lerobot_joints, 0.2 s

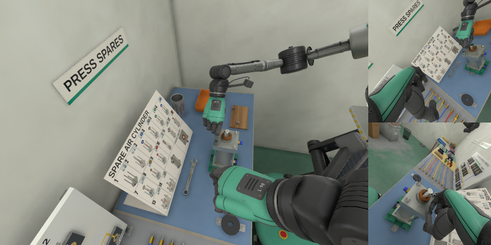R joints 56 17 -51 73 78 -78 -51, 513 7 184, -1 1 -100, 1 100 1, 4, tips 17 33 107, 18 60 108, 6 44 74, -10 40 66, -21 39 60. L joints 46 87 -30 118 91 -66 6, 439 322 362, 1 0 -100, -91 42 -1, 32, tips 16 -15 108, 16 -79 108, 6 -43 74, -10 -40 66, -21 -39 59. Torso joints 359. Base. Camera 475 452 729, 25 -63 -74, -96 -26 -10
{"right_j1.pos": 56.3, "right_j2.pos": 17.3, "right_j3.pos": -50.6, "right_j4.pos": 72.6, "right_j5.pos": 78.3, "right_j6.pos": -77.7, "right_j7.pos": -50.6, "right_grip.pos": 4, "right_thumb_x.pos": 17.1, "right_thumb_y.pos": 32.7, "right_thumb_z.pos": 107.1, "right_index_x.pos": 18.0, "right_index_y.pos": 60.4, "right_index_z.pos": 108.1, "right_middle_x.pos": 6.0, "right_middle_y.pos": 43.6, "right_middle_z.pos": 73.9, "right_ring_x.pos": -10.0, "right_ring_y.pos": 40.5, "right_ring_z.pos": 66.3, "right_little_x.pos": -21.0, "right_little_y.pos": 39.3, "right_little_z.pos": 59.6, "left_j1.pos": 45.6, "left_j2.pos": 86.9, "left_j3.pos": -29.7, "left_j4.pos": 117.5, "left_j5.pos": 90.7, "left_j6.pos": -66.5, "left_j7.pos": 5.6, "left_grip.pos": 33, "left_thumb_x.pos": 15.9, "left_thumb_y.pos": -14.5, "left_thumb_z.pos": 107.6, "left_index_x.pos": 15.8, "left_index_y.pos": -78.8, "left_index_z.pos": 107.7, "left_middle_x.pos": 6.3, "left_middle_y.pos": -43.5, "left_middle_z.pos": 74.1, "left_ring_x.pos": -9.5, "left_ring_y.pos": -39.9, "left_ring_z.pos": 66.1, "left_little_x.pos": -21.4, "left_little_y.pos": -39.1, "left_little_z.pos": 59.5, "t1.pos": 359.1, "forward.pos": 0.0, "left.pos": 0.0, "turn_left.pos": 0.0}

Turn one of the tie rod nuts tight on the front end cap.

{"right_j1.pos": 58.0, "right_j2.pos": 15.2, "right_j3.pos": -50.9, "right_j4.pos": 68.1, "right_j5.pos": 81.0, "right_j6.pos": -81.1, "right_j7.pos": -58.4, "right_grip.pos": 4, "right_thumb_x.pos": 17.1, "right_thumb_y.pos": 33.8, "right_thumb_z.pos": 106.3, "right_index_x.pos": 17.9, "right_index_y.pos": 58.5, "right_index_z.pos": 107.9, "right_middle_x.pos": 5.9, "right_middle_y.pos": 44.0, "right_middle_z.pos": 74.3, "right_ring_x.pos": -10.1, "right_ring_y.pos": 40.5, "right_ring_z.pos": 66.4, "right_little_x.pos": -21.5, "right_little_y.pos": 39.4, "right_little_z.pos": 58.9, "left_j1.pos": 45.6, "left_j2.pos": 87.0, "left_j3.pos": -29.7, "left_j4.pos": 117.6, "left_j5.pos": 90.9, "left_j6.pos": -66.4, "left_j7.pos": 5.6, "left_grip.pos": 33, "left_thumb_x.pos": 15.9, "left_thumb_y.pos": -14.5, "left_thumb_z.pos": 107.6, "left_index_x.pos": 15.5, "left_index_y.pos": -78.9, "left_index_z.pos": 107.7, "left_middle_x.pos": 6.3, "left_middle_y.pos": -43.5, "left_middle_z.pos": 74.2, "left_ring_x.pos": -9.6, "left_ring_y.pos": -39.8, "left_ring_z.pos": 66.1, "left_little_x.pos": -21.2, "left_little_y.pos": -39.1, "left_little_z.pos": 59.5, "t1.pos": 359.1, "forward.pos": 0.0, "left.pos": -0.1, "turn_left.pos": 0.0}
